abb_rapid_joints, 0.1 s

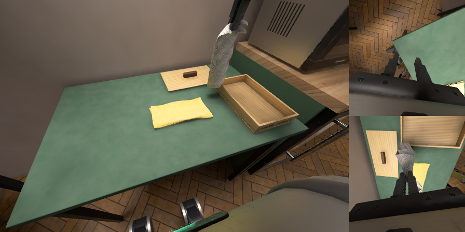R joints 116 47 -91 66 -82 106 -85, 524 -348 302, 13 2 -99, -96 -27 -13, 8. L joints 122 87 -104 129 -77 103 -83, 299 340 172, 0 0 -100, 80 -60 0, 40. Torso joints 344. Base. Head -17 49. Camera 114 -23 414, 63 -20 -75, -30 -95 0
T_ROB_R: MoveAbsJ [116.1,47.2,-91.5,66.3,-82.1,106.1,-85.1], vmax, fine, tool0;
T_ROB_R: g_MoveTo 7.6;
T_ROB_L: MoveAbsJ [121.8,86.9,-103.9,128.9,-77.2,102.8,-83.5], vmax, fine, tool0;
T_ROB_L: g_MoveTo 40.2;
Set_torso [343.8];
Set_base [0.0,0.0,0.0];
Set_head [-17.3,48.6];

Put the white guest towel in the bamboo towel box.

T_ROB_R: MoveAbsJ [116.3,48.6,-92.0,58.3,-85.2,106.2,-89.1], vmax, fine, tool0;
T_ROB_R: g_MoveTo 4.3;
Set_base [-0.1,0.0,0.0];
